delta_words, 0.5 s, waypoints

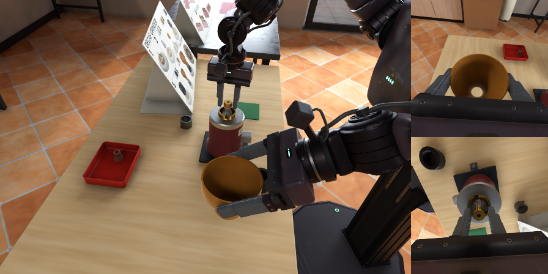R 71 461 661, 0 100 0, -96 0 27, 31. L 47 358 294, -82 56 13, 15 0 99, 94. Base. Camera 641, 1 67 75, 100 -2 0

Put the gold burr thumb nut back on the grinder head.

R down 2 away 1 ccw 64 L right 0 close 6
